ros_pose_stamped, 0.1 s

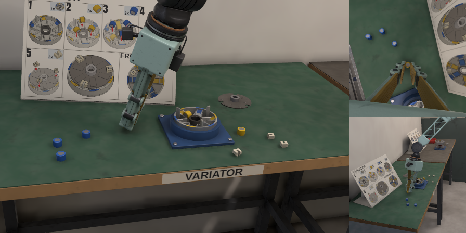R 879 444 38, 17 26 -95, 88 -47 3, 19. Camera -11 604 529, 84 -26 -47, -25 -96 7
pose: {position: {x: 0.8791, y: 0.4438, z: 0.0384}, orientation: {x: -0.846, y: -0.509, z: -0.140, w: 0.069}}
gripper: {position: 0.0185}

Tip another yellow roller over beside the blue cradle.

pose: {position: {x: 0.8727, y: 0.4426, z: 0.0459}, orientation: {x: -0.835, y: -0.544, z: -0.086, w: -0.001}}
gripper: {position: 0.0093}
